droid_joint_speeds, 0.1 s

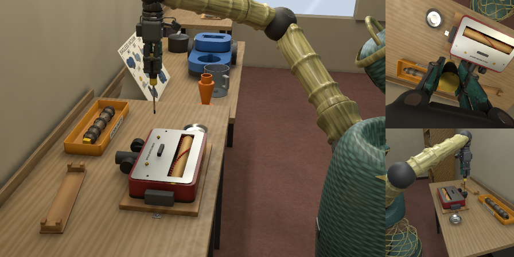R joints 142 49 62 88 121 104 -148, 706 -355 256, 2 -2 -100, -4 100 -2, 31. Torso joints 404. Camera 432 1051 744, 9 -89 -44, -99 -11 2

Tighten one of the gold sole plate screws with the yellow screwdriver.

[-0.16, -0.13, 0.25, 0.20, 0.08, -0.03, -0.97, 0.81, -0.001]
